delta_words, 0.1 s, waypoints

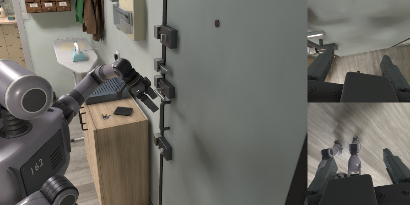R -196 655 438, 0 100 0, -25 0 -97, 94. L 5 561 1076, 62 78 8, 3 8 -100, 94. Camera 1752, 0 46 89, 100 -1 0

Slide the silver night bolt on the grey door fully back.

R right 0 L up 17 away 54 tipaway 1 ccw 6 tipright 12
